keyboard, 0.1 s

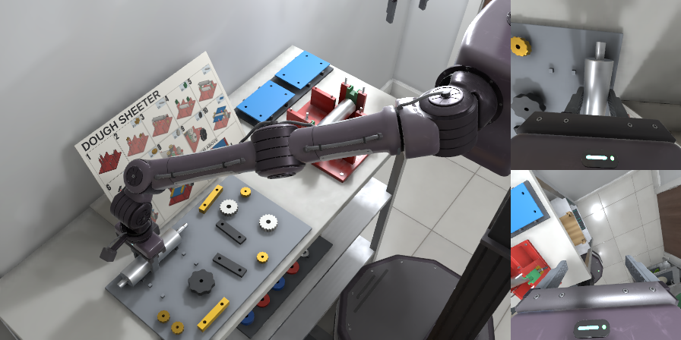R 430 989 1392, 1 100 0, 86 -1 51, 110. L -256 1174 686, 0 100 0, -77 0 64, 43. Base. Camera 1206, 0 77 63, 100 0 0

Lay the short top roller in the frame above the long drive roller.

L> r5 x10
